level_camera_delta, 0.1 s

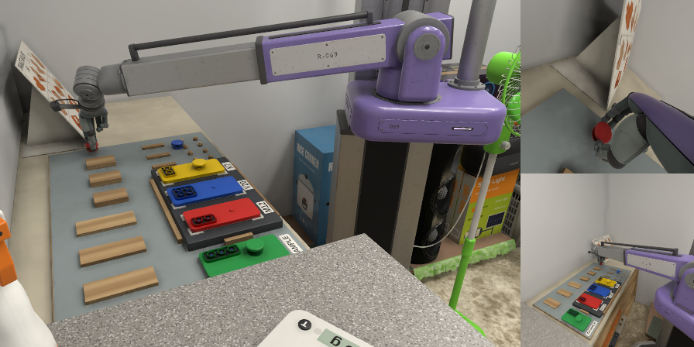R -482 480 1141, 0 100 0, -42 0 91, 30, tips 15 25 122, 24 71 123, 6 69 123, -8 30 72, -16 31 63. Base. Camera 526, 0 45 89, 100 0 0

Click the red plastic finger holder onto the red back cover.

R515470487500502500485t500511497i500497499m500496499r500499496l501499497 B500500500
